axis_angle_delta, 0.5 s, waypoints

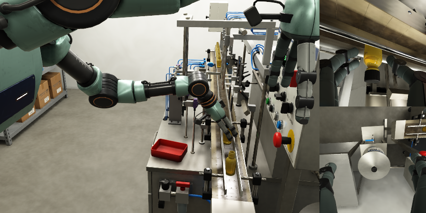R 634 11 593, 0 0 -100, 0 100 0, 126, tips 0 -75 146, 12 74 147, -12 74 147. L 598 539 240, 50 22 -84, -40 91 0, 48, tips 0 33 146, 12 -32 147, -12 -32 147. Camera 498 -450 759, -14 91 -40, 99 15 0

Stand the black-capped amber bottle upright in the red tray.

right position: 0.0 0.0 0.0
left position: 0.1 0.0 -0.1; rotation: 0.50 -0.83 0.24 0.1; gripper: 3.6; thumb: 0.0 -0.6 0.0; index: 0.0 0.7 0.0; middle: 0.0 0.5 0.0
